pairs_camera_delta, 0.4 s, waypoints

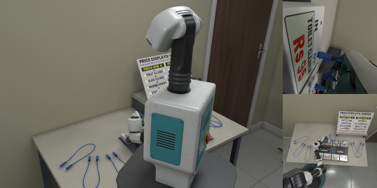R 13 172 1615, 63 19 75, -67 -35 65, 0, tips 17 35 106, 19 56 108, 6 45 63, -10 43 57, -22 42 51. Base. Camera 899, 2 -91 -42

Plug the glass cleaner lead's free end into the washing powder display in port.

position x=+0 y=+5 z=+3 rotation rx=+0.1 ry=+0.3 rz=-0.5 thumb thumb_x=+5 thumb_y=+26 thumb_z=-18 index index_x=+6 index_y=-24 index_z=-20 middle middle_x=+0 middle_y=-1 middle_z=+0 ring ring_x=+0 ring_y=+0 ring_z=+0 little little_x=+1 little_y=+0 little_z=-1 | base forward=+0 left=+0 turn_left=+0.0
